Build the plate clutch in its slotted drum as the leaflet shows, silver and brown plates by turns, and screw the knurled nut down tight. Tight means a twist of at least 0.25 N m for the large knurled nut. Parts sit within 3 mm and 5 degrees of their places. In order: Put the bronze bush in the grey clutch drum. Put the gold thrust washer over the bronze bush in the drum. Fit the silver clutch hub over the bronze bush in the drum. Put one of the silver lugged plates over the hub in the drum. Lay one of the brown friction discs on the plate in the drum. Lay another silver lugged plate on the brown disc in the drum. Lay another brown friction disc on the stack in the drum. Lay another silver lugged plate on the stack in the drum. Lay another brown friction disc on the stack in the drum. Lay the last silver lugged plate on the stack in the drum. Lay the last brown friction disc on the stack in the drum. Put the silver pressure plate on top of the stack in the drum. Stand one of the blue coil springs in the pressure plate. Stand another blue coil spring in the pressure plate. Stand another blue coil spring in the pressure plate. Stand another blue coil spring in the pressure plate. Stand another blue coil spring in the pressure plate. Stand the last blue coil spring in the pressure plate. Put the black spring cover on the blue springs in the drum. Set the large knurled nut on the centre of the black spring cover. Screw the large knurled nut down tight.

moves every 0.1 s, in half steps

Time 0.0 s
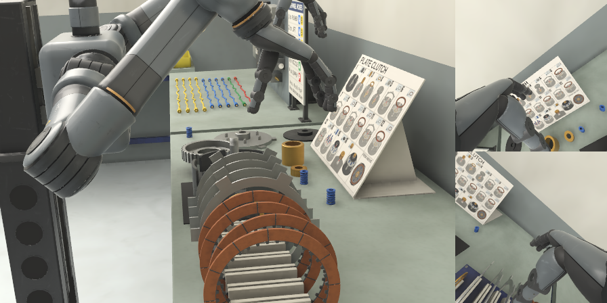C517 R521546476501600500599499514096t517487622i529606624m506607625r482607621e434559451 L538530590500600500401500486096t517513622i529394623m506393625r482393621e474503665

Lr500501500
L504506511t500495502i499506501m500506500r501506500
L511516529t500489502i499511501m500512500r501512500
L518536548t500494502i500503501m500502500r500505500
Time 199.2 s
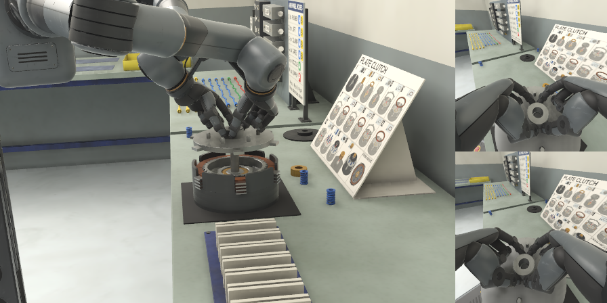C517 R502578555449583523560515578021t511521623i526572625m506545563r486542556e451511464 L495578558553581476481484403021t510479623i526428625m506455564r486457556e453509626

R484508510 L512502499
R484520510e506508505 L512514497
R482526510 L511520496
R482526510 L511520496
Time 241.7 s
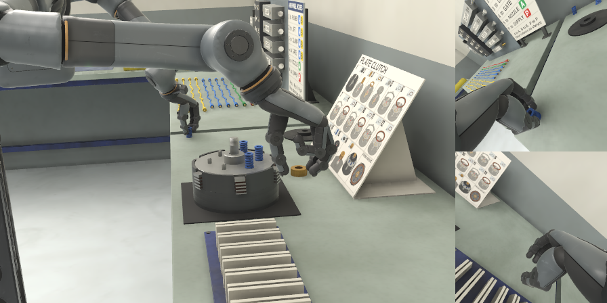C517 R523569463500600500599500512029t517524624i526570625m506570625r487540567e410512451 L464612693500600500444500417013t517468624i525437625m506439625r487460567e397498701

Lt501485495i499508498m500506497r500500497
Lt502481493i499510497m500508496
Lm500508496r500500497
Lr500500497
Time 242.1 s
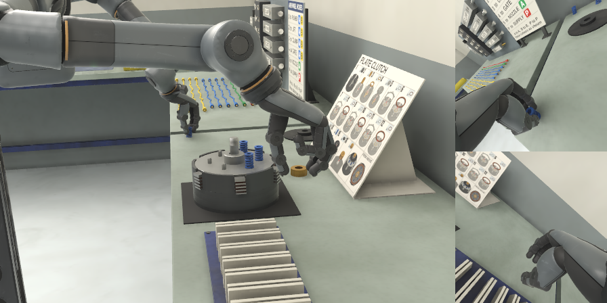C517 R523569463500600500599500512029t517524624i526570625m506570625r487540567e410512451 L464612693500600500444500417010t517465623i525438625m506439624r487460563e397498701

Lt501484495i499510497m500508497r500500497
Lr500500497
L500496500
L500474500r500499497
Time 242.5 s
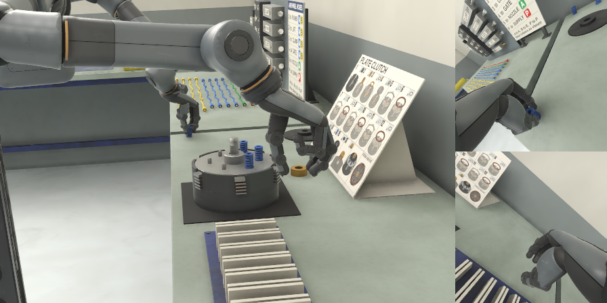C517 R523569463500600500599500512029t517524624i526570625m506570625r487540567e410512451 L464612693500600500444500417010t517465623i525439625m506439624r487459560e397498701

L502452495
L512440468
L523440438r500499499
L531450417
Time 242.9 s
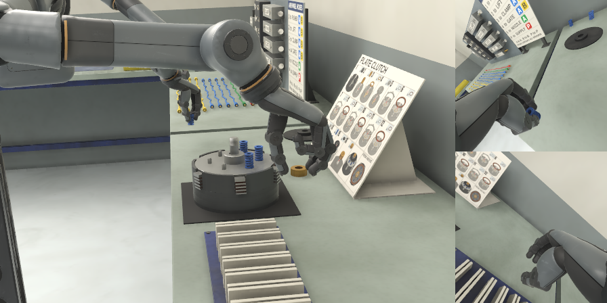C517 R523569463500600500599500512029t517524624i526570625m506570625r487540567e410512451 L467599684500600500444500417010t517465623i525439625m506439624r487458557e395493701

L535458408499498502500
L535464404
L533468403498500504500
L531468402497500503500e570500470
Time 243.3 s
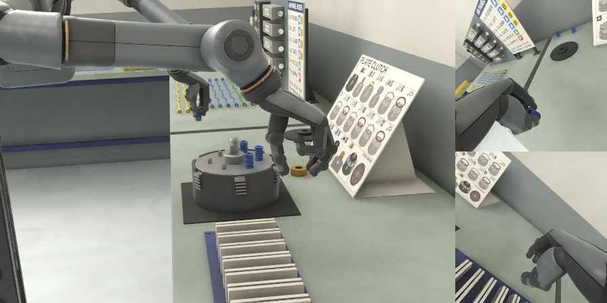C517 R523569463500600500599500512029t517524624i526570625m506570625r487540567e410512451 L475591663498600499444498417010t517465623i525439625m506439624r487458557e407494698

L528470403
L527472400499500502500
L526472400499500502500
L524476399
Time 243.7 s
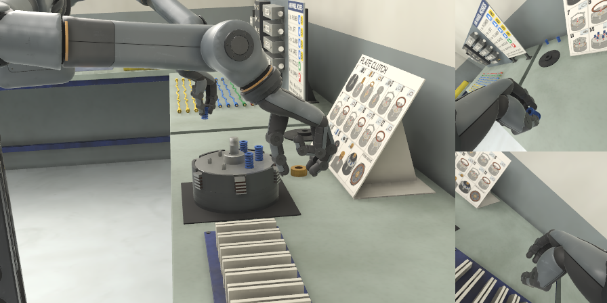C517 R523569463500600500599500512029t517524624i526570625m506570625r487540567e410512451 L479585644497600498445497417010t517465623i525439625m506439624r487458557e423495689

L522478398
L520480397
L520482397
L519484395498500499500
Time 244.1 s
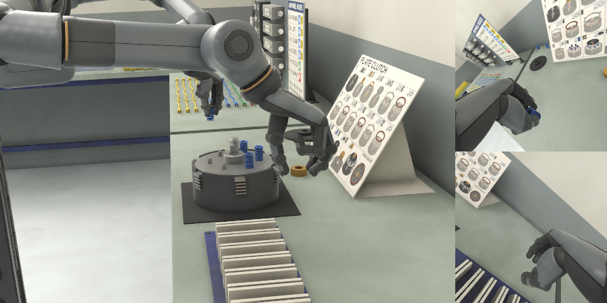C517 R523569463500600500599500512029t517524624i526570625m506570625r487540567e410512451 L485580618497600498445497417010t517465623i525439625m506439624r487458557e437498676

L517488394499500497500
L515492395
L515492395501500498500
L513496394502500496500
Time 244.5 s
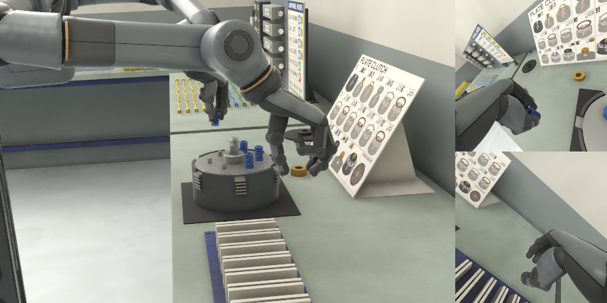C517 R523569463500600500599500512029t517524624i526570625m506570625r487540567e410512451 L487579598498600498445498417010t517465623i525439625m506439624r487458557e448501657

L511500393
L513504394500502496500
L512510400
L508520420
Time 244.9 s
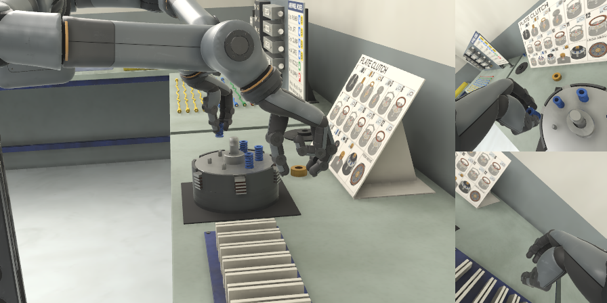C517 R523569463500600500599500512029t517524624i526570625m506570625r487540567e410512451 L490580575500600499445500417010t517465623i525439625m506439624r487458557e453505635

L505526445
L503518475
L501506494
hold
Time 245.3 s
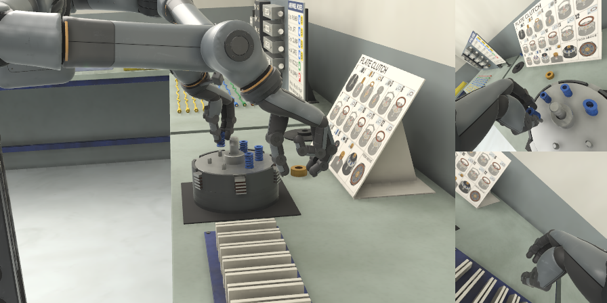C517 R523569463500600500599500512029t517524624i526570625m506570625r487540567e410512451 L491584567500600499444500417010t517465623i525439625m506439624r487458557e453507627

L499500502
hold
hold
L497502501501500498500
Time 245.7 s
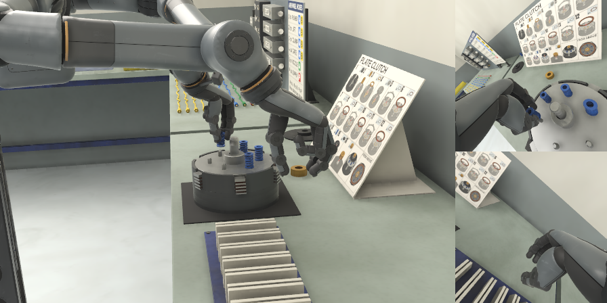C517 R523569463500600500599500512029t517524624i526570625m506570625r487540567e410512451 L490584567501600499444500417010t517465623i525439625m506439624r487458557e453507627

L495504502501500494500
L493506501499500493500
L496506500
L498508499
